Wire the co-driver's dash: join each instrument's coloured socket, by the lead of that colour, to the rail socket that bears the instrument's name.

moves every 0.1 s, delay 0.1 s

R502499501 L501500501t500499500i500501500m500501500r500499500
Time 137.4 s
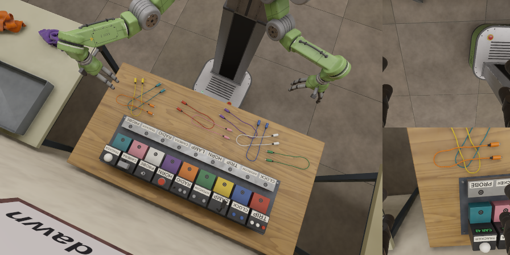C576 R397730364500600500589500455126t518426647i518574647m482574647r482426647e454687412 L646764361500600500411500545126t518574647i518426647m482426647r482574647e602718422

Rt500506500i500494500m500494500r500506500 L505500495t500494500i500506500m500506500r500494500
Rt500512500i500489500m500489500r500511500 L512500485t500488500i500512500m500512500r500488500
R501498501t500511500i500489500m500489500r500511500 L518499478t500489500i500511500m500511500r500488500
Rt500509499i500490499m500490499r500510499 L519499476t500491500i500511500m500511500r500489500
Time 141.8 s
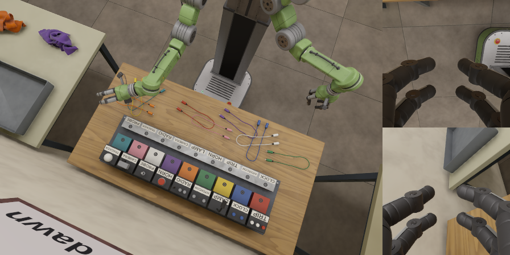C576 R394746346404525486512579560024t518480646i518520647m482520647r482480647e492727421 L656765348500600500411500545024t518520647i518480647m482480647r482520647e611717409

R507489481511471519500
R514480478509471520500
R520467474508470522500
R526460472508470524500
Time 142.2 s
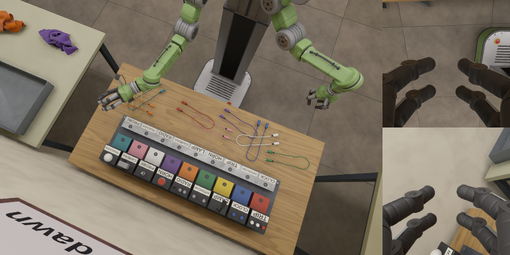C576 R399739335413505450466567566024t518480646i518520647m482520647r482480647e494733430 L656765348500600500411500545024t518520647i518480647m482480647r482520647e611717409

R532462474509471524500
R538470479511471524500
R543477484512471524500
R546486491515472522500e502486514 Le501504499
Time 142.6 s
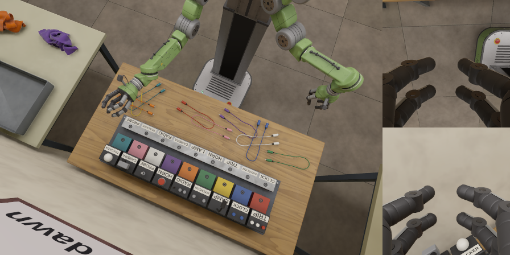C576 R414726323441489420424539551024t518480646i518520647m482520647r482480647e495734436 L656764348500600500411500545024t518520647i518480647m482480647r482520647e611716409

R552498495520470522500e503498514
R556508498524469522500
R554513500523472519500
R554518499520473516500
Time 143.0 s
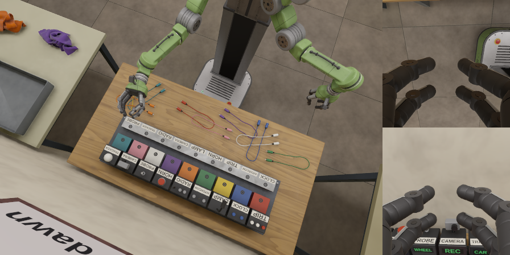C576 R435727320477501403403504523024t518480646i518520647m482520647r482480647e497731441 L656764348500600500411500545024t518520647i518480647m482480647r482520647e611718409

R555521501520472514500
R553523507520473512500
R551526514521474511500
R547527520521475511500
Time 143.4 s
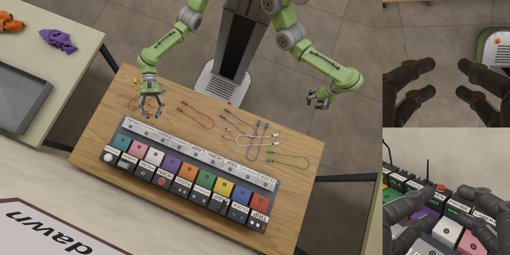C576 R459738321511529405403484484024t518480646i518520647m482520647r482480647e498730442 L656765348500600500411500545024t518520647i518480647m482480647r482520647e611717409

R542526525521477510500
R535525529521478510500
R529522531520480510500
R522520533520481510500
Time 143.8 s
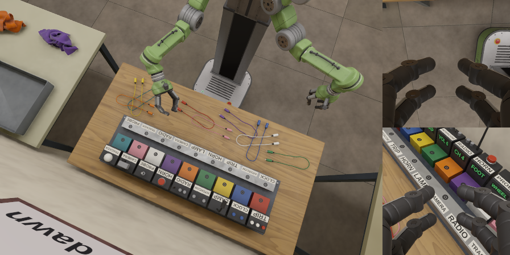C576 R476750332531558425416480450024t518480646i518520647m482520647r482480647e500728442 L656765348500600500411500545024t518520647i518480647m482480647r482520647e611717409

R516517534519483510500
R511513534518485510500
R506511534516486509500
R502508532515487509500
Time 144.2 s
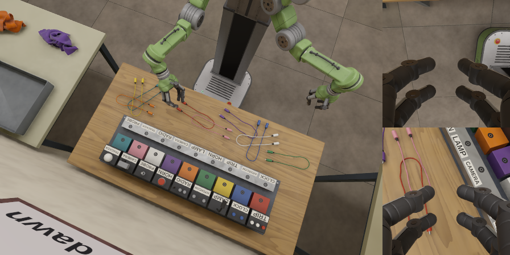C576 R483758347535580451432485428024t518480646i518520647m482520647r482480647e501725442 L656765348500600500411500545024t518520647i518480647m482480647r482520647e611717409

R500506530514488508500
R498503527513490508500
R497501524511491508500
R496500521509493507500
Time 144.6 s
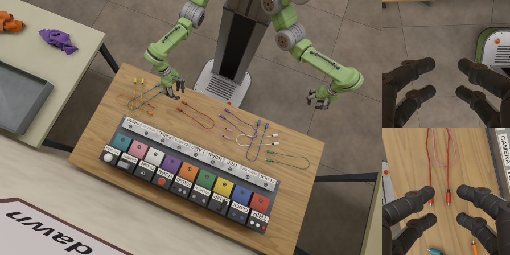C576 R482762360531591472445493416024t518480646i518520647m482520647r482480647e502723441 L656765348500600500411500545024t518520647i518480647m482480647r482520647e611717409

R496500518508494505500
R496500516507495504500
R496499512506496504500
R497499509504497503500
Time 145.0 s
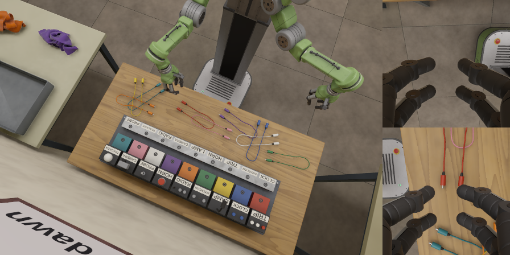C576 R481762367525596485453498412024t518480646i518520647m482520647r482480647e502721442 L656765348500600500411500545024t518520647i518480647m482480647r482520647e611717409

R498498506502498502500
hold
hold
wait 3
R498500501
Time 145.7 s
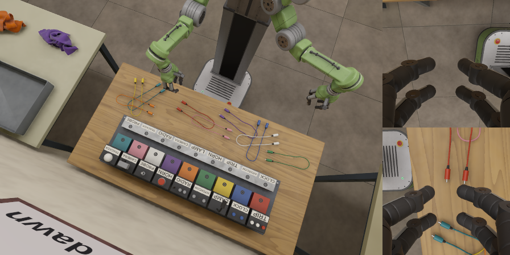C576 R480762369523597488455500411024t518480646i518520647m482520647r482480647e502720442 L656765348500600500411500545024t518520647i518480647m482480647r482520647e611717409

hold
Re500484501
hold
hold
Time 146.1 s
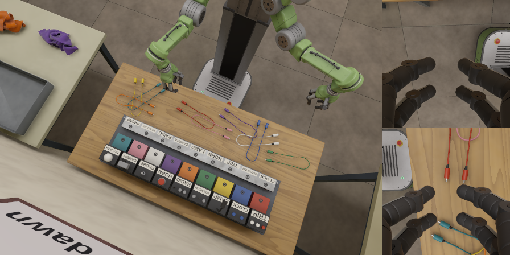C576 R479762369523597488455500411024t518480646i518520647m482520647r482480647e502719441 L656765348500600500411500545024t518520647i518480647m482480647r482520647e611717409

hold
B502504501
B508512502
B516524504
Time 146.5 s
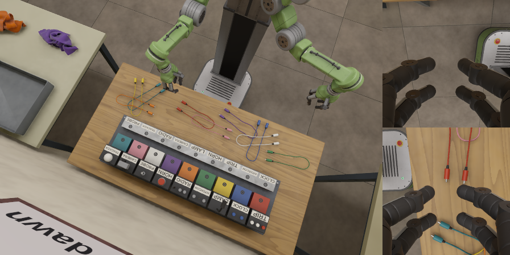C576 R480762368523596488455500411024t518480646i518520647m482520647r482480647e502719441 L656764348500600500411500545024t518520647i518480647m482480647r482520647e612717408

B523535505
B529545507
B533551508
B535555509
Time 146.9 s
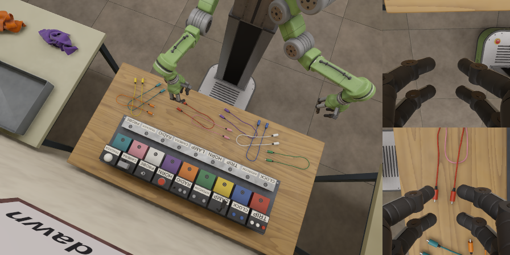C576 R490762352524596488457500410024t518480646i518520647m482520647r482480647e511719427 L667764334500600500410500543024t518520647i518480647m482480647r482520647e620718395

B536555508
B534553508
B531548507
B527542507
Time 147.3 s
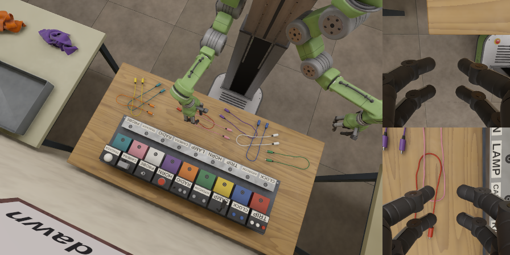C576 R507762326524597489459500409024t518480646i518520647m482520647r482480647e525719403 L685765312500600500409500541024t518520647i518480647m482480647r482520647e635717374

B521532505
B514521504
B506509502
hold
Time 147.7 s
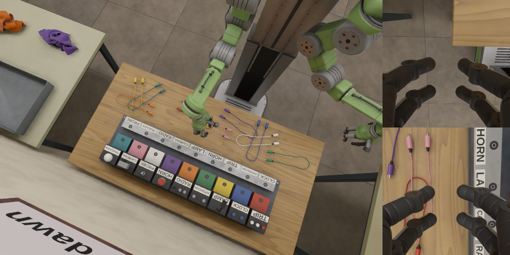C576 R517762312524597490460500408024t518480646i518520647m482520647r482480647e535719388 L694765301500600501408499540024t518520647i518480647m482480647r482520647e645717361

hold
hold
hold
hold
